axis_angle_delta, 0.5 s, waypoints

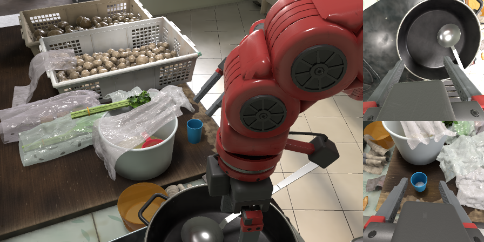R 635 -250 101, 68 28 -67, 32 -95 -8, 63. L 672 236 256, 0 0 -100, 0 -100 0, 80. Camera 771 504 678, -8 -77 -64, -100 10 0

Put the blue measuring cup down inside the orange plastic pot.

right position: -1.0 1.2 -1.3; rotation: -0.56 -0.76 -0.33 6.1
left position: 0.0 0.0 0.0; rotation: 0.85 -0.40 0.33 0.1
